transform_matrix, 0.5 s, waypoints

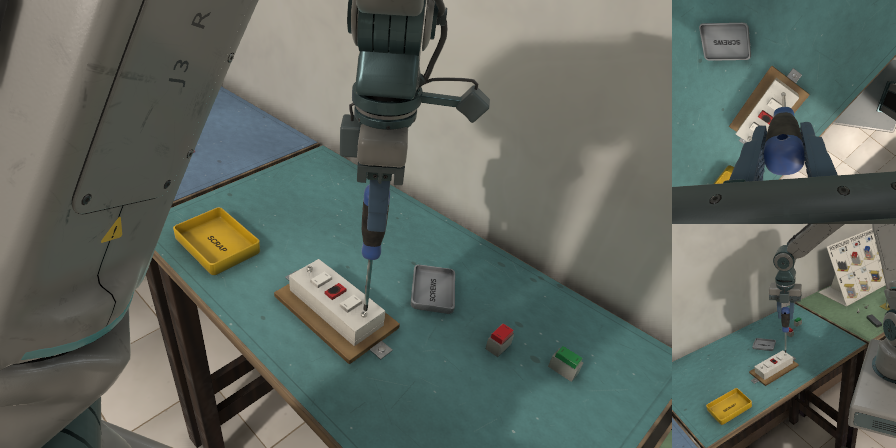R 479 -93 224, 1 0 -100, -97 -24 -1, 31. Base. Camera -13 -214 589, 75 26 -61, 34 -94 2
matrix: 0.239 -0.971 0.011 0.479 -0.971 -0.239 -0.003 -0.093 0.005 -0.010 -1.000 0.224; gripper: 0.031
base: 0.000 0.000 0.000

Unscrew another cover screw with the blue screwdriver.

matrix: -0.823 -0.568 0.008 0.472 -0.568 0.823 -0.001 -0.089 -0.006 -0.005 -1.000 0.223; gripper: 0.022
